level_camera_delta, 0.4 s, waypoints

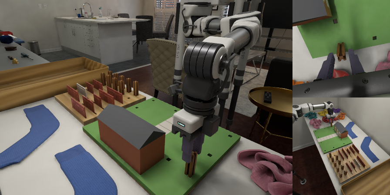R 110 312 346, 0 100 0, 73 0 68, 32. Base. Camera 406, 0 43 90, 100 0 0

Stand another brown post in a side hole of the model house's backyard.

R486454542500500500500
